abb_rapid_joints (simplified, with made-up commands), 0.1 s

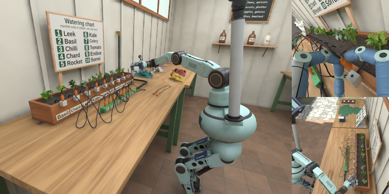R joints 36 64 39 89 90 38, 680 -205 164, 57 81 -13, 36 -38 -85, 6, tips 0 -7 131, 14 8 133, -9 2 130. Torso joints 186. Base. Camera 59 1074 418, 32 -88 -35, -93 -36 6
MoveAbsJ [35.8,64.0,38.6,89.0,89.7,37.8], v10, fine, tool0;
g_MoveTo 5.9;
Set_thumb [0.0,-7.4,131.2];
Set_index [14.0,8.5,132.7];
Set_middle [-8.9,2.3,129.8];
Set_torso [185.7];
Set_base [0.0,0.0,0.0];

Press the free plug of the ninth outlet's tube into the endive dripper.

MoveAbsJ [35.7,63.6,38.9,88.1,89.4,38.2], v40, fine, tool0;
g_MoveTo 0.5;
Set_thumb [0.0,-2.2,128.2];
Set_index [3.8,2.4,126.1];
Set_middle [-2.7,1.2,126.5];
